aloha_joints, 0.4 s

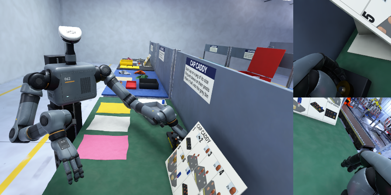R joints 13 27 -7 118 19 -89 21, 568 -274 130, 0 0 -100, 100 0 0, 96, tips 17 -13 122, 29 106 123, 6 107 125, -18 107 121. L joints 37 26 -18 66 13 -67 34, 727 322 43, -2 4 -100, -96 -28 1, 30, tips 17 -22 123, 26 -69 124, 6 -70 124, -14 -43 57. Torso joints 667. Base. Camera 1164 -516 665, -62 71 -33, 74 67 6
[0.653, 0.455, -0.312, 1.158, 0.229, -1.161, 0.589, 0.32, 0.017, -0.022, 0.123, 0.026, -0.069, 0.124, 0.006, -0.070, 0.124, -0.014, -0.043, 0.057, 0.230, 0.475, -0.121, 2.056, 0.340, -1.553, 0.372, 1.00, 0.017, -0.013, 0.122, 0.029, 0.106, 0.123, 0.006, 0.107, 0.125, -0.018, 0.107, 0.121, 0.667, 0.000, 0.000, 0.000]

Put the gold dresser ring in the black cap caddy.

[0.655, 0.456, -0.310, 1.164, 0.230, -1.170, 0.588, 0.16, 0.018, -0.032, 0.121, 0.026, -0.065, 0.123, 0.006, -0.064, 0.123, -0.013, -0.043, 0.057, 0.231, 0.475, -0.121, 2.055, 0.340, -1.553, 0.372, 1.00, 0.017, -0.013, 0.122, 0.029, 0.106, 0.124, 0.006, 0.107, 0.125, -0.018, 0.107, 0.121, 0.667, 0.000, 0.000, 0.000]
